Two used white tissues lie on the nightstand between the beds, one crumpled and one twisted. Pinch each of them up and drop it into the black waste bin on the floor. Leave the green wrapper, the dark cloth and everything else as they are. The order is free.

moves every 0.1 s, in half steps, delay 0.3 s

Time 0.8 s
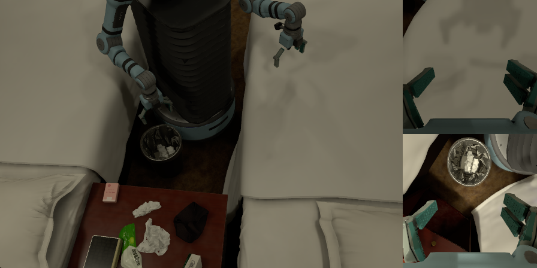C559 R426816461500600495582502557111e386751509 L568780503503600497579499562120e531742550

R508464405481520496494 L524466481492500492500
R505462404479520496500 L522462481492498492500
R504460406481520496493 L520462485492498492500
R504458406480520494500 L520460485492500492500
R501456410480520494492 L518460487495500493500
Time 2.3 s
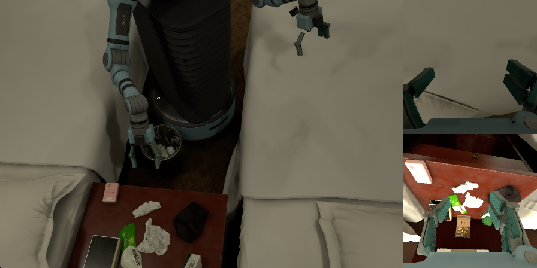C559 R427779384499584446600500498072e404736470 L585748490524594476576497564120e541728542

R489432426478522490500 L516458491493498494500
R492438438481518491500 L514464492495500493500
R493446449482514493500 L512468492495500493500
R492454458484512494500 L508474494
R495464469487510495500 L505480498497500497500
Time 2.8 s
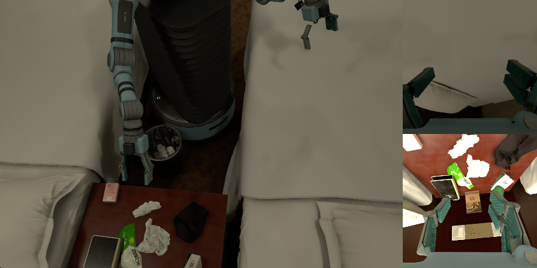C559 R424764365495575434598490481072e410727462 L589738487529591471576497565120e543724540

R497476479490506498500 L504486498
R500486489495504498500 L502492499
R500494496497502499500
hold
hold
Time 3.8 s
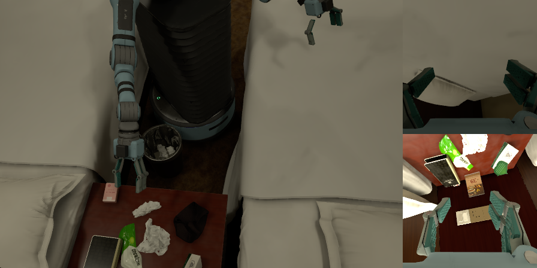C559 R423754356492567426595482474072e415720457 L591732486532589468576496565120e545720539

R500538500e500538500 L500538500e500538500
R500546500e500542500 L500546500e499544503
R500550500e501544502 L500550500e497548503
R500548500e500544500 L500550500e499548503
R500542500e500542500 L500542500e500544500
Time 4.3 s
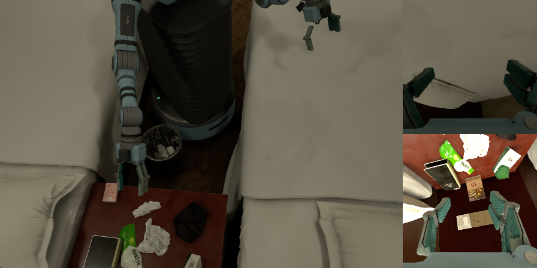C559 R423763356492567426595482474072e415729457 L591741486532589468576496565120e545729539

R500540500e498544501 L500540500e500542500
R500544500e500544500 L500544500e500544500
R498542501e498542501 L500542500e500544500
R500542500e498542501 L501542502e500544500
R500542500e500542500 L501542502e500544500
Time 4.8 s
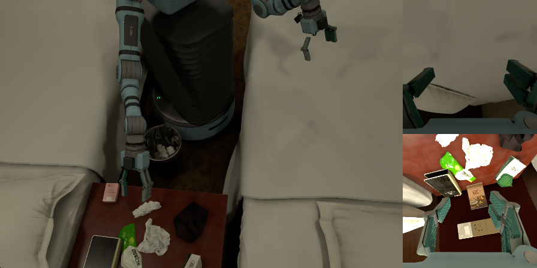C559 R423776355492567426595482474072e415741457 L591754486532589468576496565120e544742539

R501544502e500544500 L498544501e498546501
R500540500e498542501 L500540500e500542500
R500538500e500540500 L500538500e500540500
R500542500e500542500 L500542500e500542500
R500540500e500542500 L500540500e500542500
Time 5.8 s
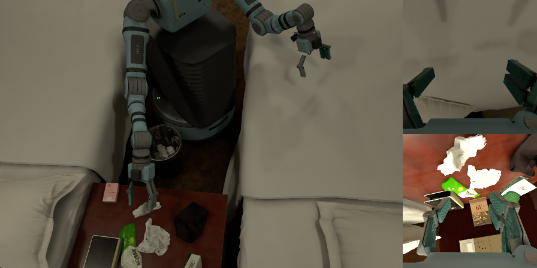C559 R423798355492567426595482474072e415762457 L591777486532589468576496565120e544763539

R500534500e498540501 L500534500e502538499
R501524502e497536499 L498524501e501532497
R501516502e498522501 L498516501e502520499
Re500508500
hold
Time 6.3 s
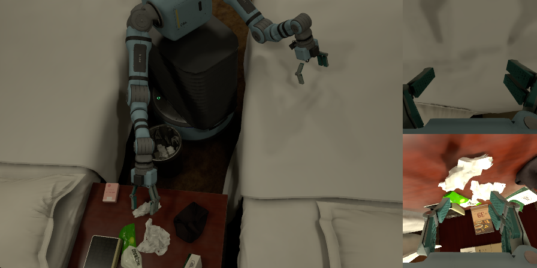C559 R423809356492567426595482474072e415775457 L591787486532589468576496565120e545776539

L501502502
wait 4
R498502501
R498506501502502499500
R497510503502504499500
R497510503502504499500
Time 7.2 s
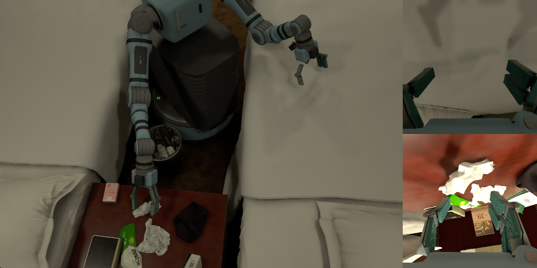C559 R423810356492567426595482474072e415776457 L591788486532589468576496565120e545777539

R497510503504504500500
R497510503
R497510503502502499500
R496510502502504499500
R498510501
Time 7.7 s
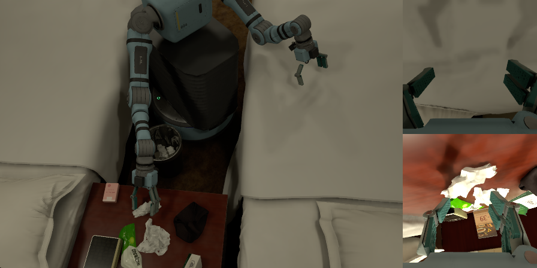C559 R422813356490569428594483470072e416776457 L591788486532589468576496565120e545777539

R499510503502502499500
R499510503504504498500
R499510503
R499510503503502501500
R499512503503502501500
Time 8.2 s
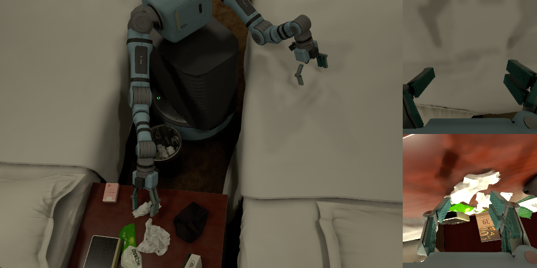C559 R421815357489570429593482468072e417776457 L591788486532589468576496565120e545777539

R501510502
R500500500
hold
hold
hold
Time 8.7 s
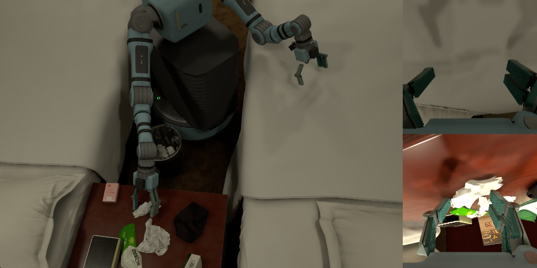C559 R421817357487571431592483466072e418775456 L591788486532589468576497565120e545777539

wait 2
R501498502
R501496502500500500460
R500496500500500500460
R500498500500500500460
R500500500500500500460
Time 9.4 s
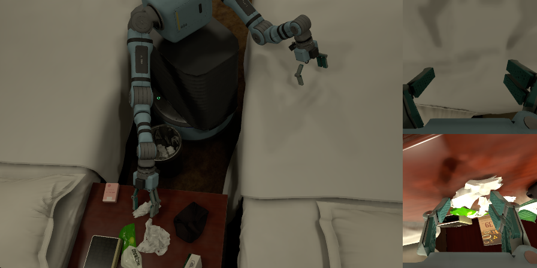C559 R421817357487572431592483466072e418775456 L591788486532589468576496565120e545777539

R500500500500500500490
R500500500500500500490
R500500500500500500490
R500500500500500500468
hold
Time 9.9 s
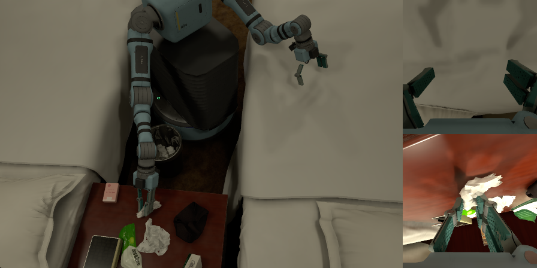C559 R421817357487572431592483466024e418775456 L591788486532589468576496565120e545777539

R498500501
R498498501
R501492502500502500500
R502482504500504500500
R503470507500506500500
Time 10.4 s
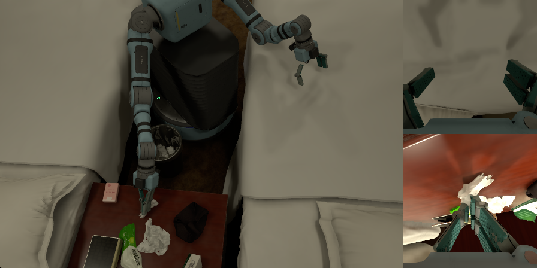C559 R421817357487572431592483466002e418775456 L591788486532589468576496565120e545777539

R504462514500508500500
R504450520500510500500
R505446522500512500500
R503452521500512500500
R502466519502508499500
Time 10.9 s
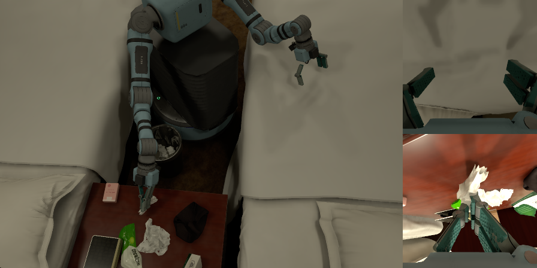C559 R422811359484571432591483462002e417776457 L591788486532589468576496565120e545777539

R500482511502504499500
R499494503
hold
hold
hold
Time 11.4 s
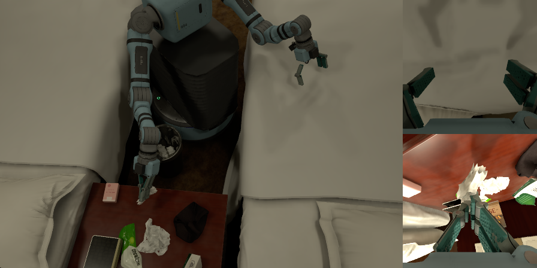C559 R423800364480572433588483455002e416777457 L591788486532589468576496565120e545777539

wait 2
R503490521499508503500
R504480544500516504500
R505480566502522504500
R504490583503528503500
R502514593505532502500
R502536593506532499500
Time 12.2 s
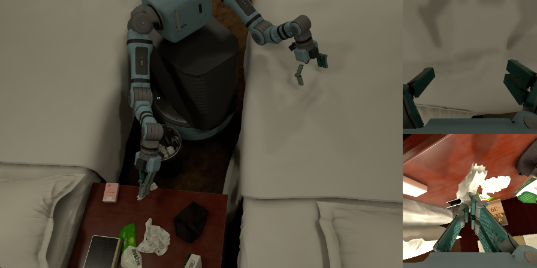C559 R423797371474571434584484449002e416781460 L591788486532589468576496565120e545777539

R500554590507532497500
R500568583507528497500
R497576578507524497500
R498580575509522496500
R498582575509522496500
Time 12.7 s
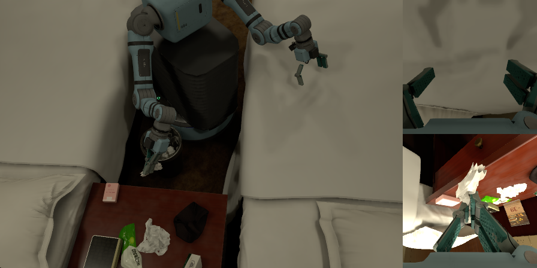C559 R424803393460572443570484430002e417792468 L591788486531589468576496565120e545777539

R496582574509520496500
R494582570509518496500
R494580570508518494500
R493578573508518494500
R492576576509516496500
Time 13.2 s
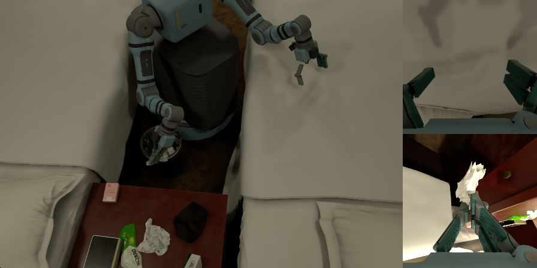C559 R424824413453577456554486417002e416804482 L591788486531589468576496565120e545777539

R492576576509516496500
R490574577509518496500
R489574579509518496500
R490570581509518496500
R491568583507516497500
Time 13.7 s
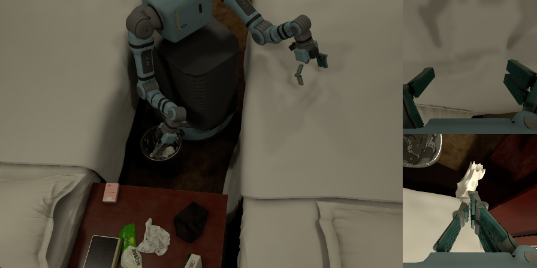C559 R422848435450581471539491408002e413812500 L591788486531589468576496565120e545777539

R491566583507516497500
R492558576507516495500
R493550569507516495500
R494542560507512495500
R495534548505508498500
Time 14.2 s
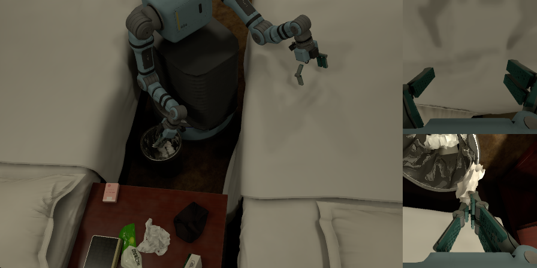C559 R419867458449584484524496403002e411815515 L591788486531589468576496565120e545777539

R498524534504506498500
R499514522503506497500
R499506512
hold
hold
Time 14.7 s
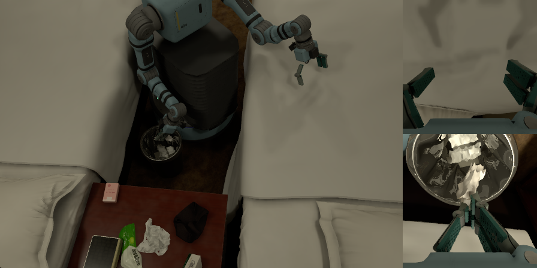C559 R418876470450586492515499401002e411815522 L591788486532589468576496565120e545777539

hold
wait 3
R500500500500500500540
R500500500500500500540
R500500500500500500540
R500500500500500500540
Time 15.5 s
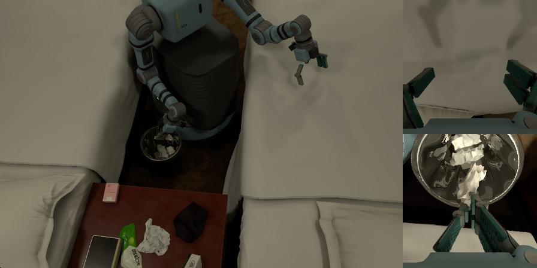C559 R418877472451587493514500401002e410815522 L591788486532589468576496565120e545777539

R500500500500500500540
R500500500500500500524
hold
hold
hold
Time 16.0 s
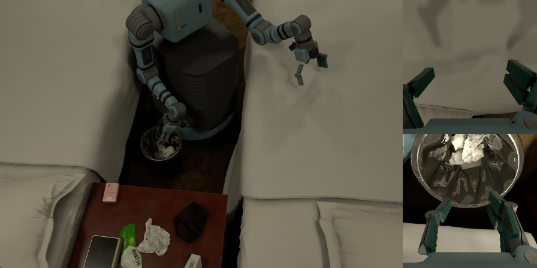C559 R418877472451587493514500401072e410815522 L591788486532589468576496565120e545777539

hold
hold
hold
hold
R501488482498496501500
R502476464496492502497
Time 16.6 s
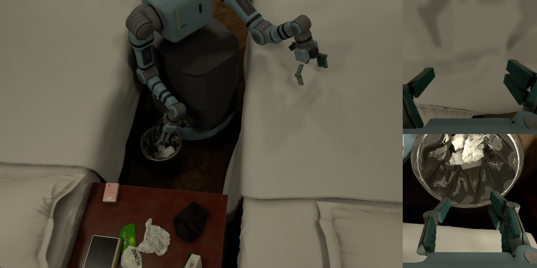C559 R418877472451587493514500401072e410815522 L591788486532589468576496565120e545777539

R502466446495488502500
R505458432495484502494
R505450421493482503500
R506444414493482503500
R507438412493480503497
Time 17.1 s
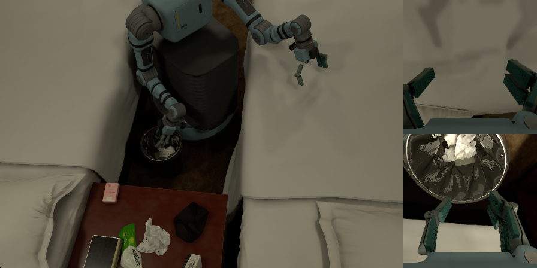C559 R418872465450586488519498402069e410815518 L591788486532589468576496565120e545777539

R506438414491480504493
R507436416490480502500
R507434416490480502500
R505432417490480502497
R506430421490480502494
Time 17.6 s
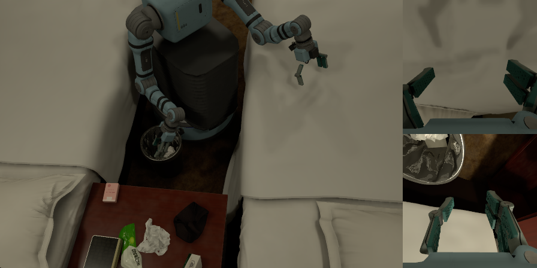C559 R420857442451584474536493407058e410813503 L591788486532589468576496565120e545777539

R506426421491478504500
R505428423491478504500
R505426423488480503497
R504426426488480503500
R504424424489478505500
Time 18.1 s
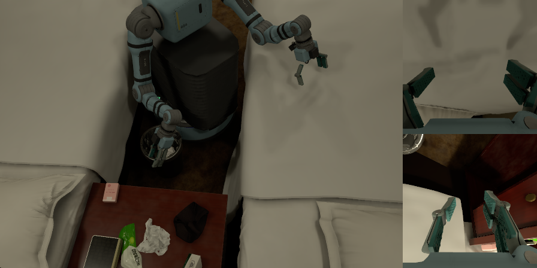C559 R422836417457580458556487418053e410805485 L591788486532589468576496565120e545777539

R504424424489476505500
R504426424489476505500
R503430422489476505500
R499436415489474505500
R499444413489472505500
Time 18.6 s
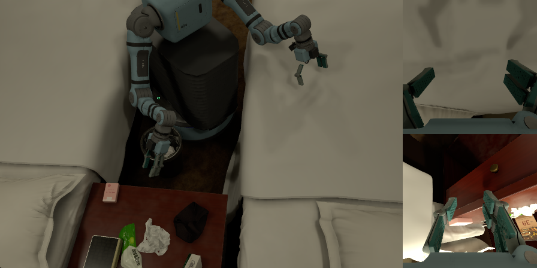C559 R423815396464574443571483432050e410795472 L591788486532589468576496565120e545777539

R498460416488472503500
R496476423490474502500
R495490434491478504500
R493500450493484503500
R496506467494488501500
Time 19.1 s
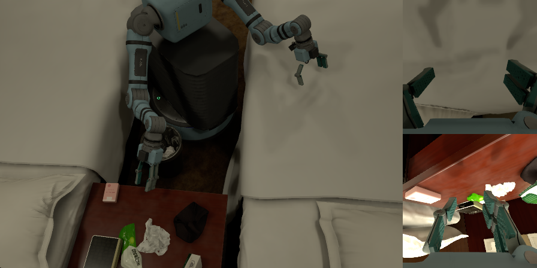C559 R422801373476568431586482452050e411784462 L591788486532589468576497565120e545777539

R497508479496492500500
hold
R501504497498498501500
R500502500
hold
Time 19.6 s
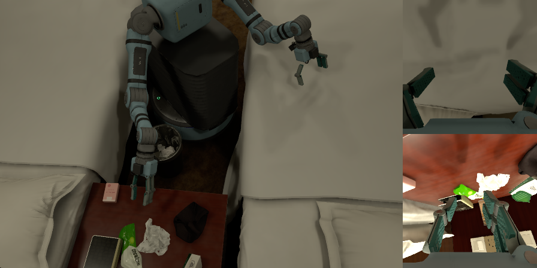C559 R420801362483565426591482463050e411780459 L591788486532589468576496565120e545777539

R500502500
R496508486496498502500
R492516473493498505500
R488524464491498509500
R489530461487496510500
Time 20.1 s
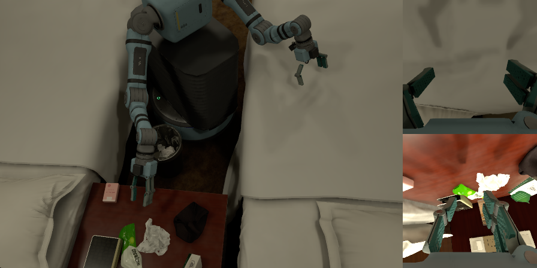C559 R420802361483564425592482464050e412780459 L591788486532589468576496565120e545777539

R492536466486494513500
R496538476488492512500
R502536484491492510500
R505532491492492508500
R505522496496494506500
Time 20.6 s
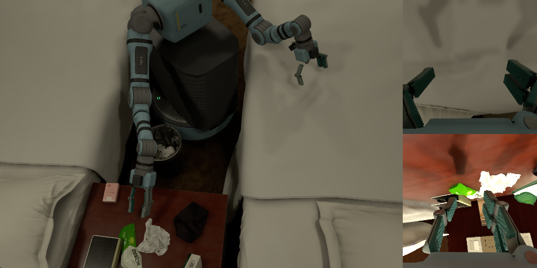C559 R417809352481556419594487468050e416777457 L591788486532589468576496565120e545777539

R504518500497496503500
R504510500499496503500
R503506501
hold
hold
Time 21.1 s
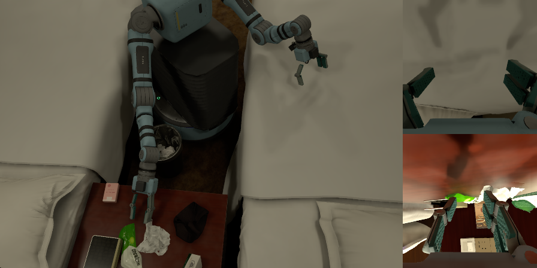C559 R418816349482550415596491474050e420776457 L591788486532589468576496565120e545777539

hold
hold
R498502501
R498504505
R499504512502500499500
R498504516504500498500
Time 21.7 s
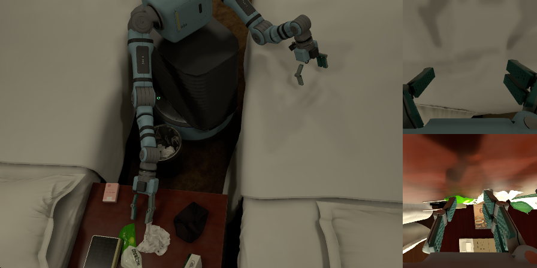C559 R418817350482550415597492475050e420776457 L591788486532589468576496565120e545777539

R498504521504500500500
R499504527506500499500
R497504532508500499500
R496504535508500499500
R496502539509500500500
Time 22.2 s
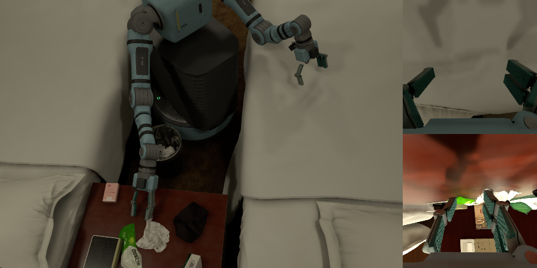C559 R418817355483552417596491475050e414783461 L591788486531589468576497565120e545777539

R495502544509500500500
R494502546511500500500
R496502545510500498500
R495500544510500498500
R497500537510500498500
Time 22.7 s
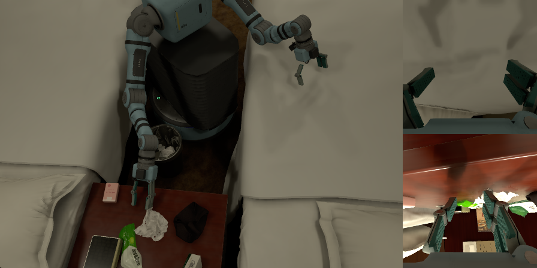C559 R418817364484558420596492475050e407789466 L591788486531589468576497565120e545777539

R497500528
R499500518504500500500
R499500507
hold
hold
